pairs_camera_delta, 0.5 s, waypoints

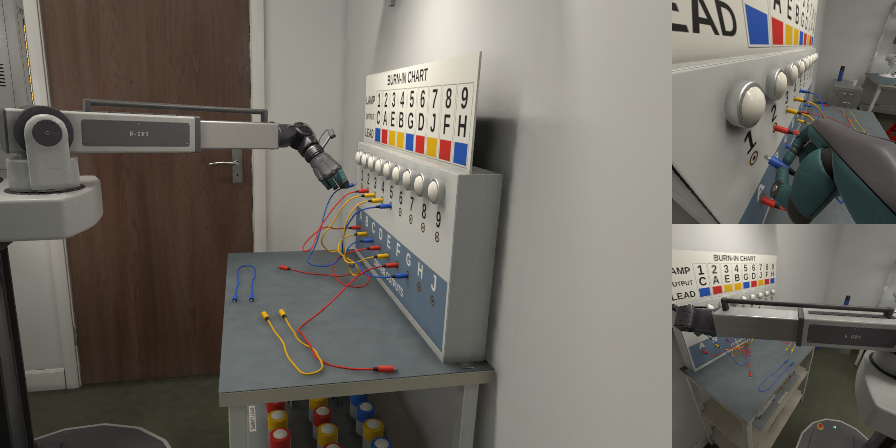R 36 -107 1505, 57 76 32, 22 23 -95, 0, tips 19 39 104, 19 57 103, 7 32 70, -8 28 64, -17 31 57. Base. Camera 469, 2 -97 -23

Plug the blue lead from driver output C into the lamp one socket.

position x=+5 y=+0 z=+1 rotation rx=+0.0 ry=+0.1 rz=-0.2 thumb thumb_x=+1 thumb_y=+10 thumb_z=-8 index index_x=+0 index_y=-5 index_z=-3 middle middle_x=+0 middle_y=+0 middle_z=+0 ring ring_x=+0 ring_y=+0 ring_z=-1 little little_x=+0 little_y=+0 little_z=+0 | base forward=+0 left=+0 turn_left=+0.0
